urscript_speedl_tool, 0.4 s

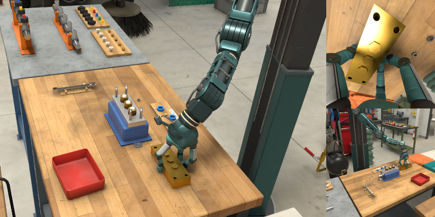R 119 788 893, 2 100 5, 92 -4 39, 34, tips 0 -63 152, 5 3 147, -6 3 147. Base. Camera 807, 5 55 83, 100 -9 0

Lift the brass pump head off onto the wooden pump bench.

speedl(in_tool([-0.001, 0.000, 0.016, 0.00, 0.00, 0.00]), a=5)
rq_move(203)
set_thumb([0.000, 0.000, 0.000])
set_index([0.000, 0.000, 0.000])
set_middle([0.000, 0.000, 0.000])
set_base([0.000, 0.000, 0.000])
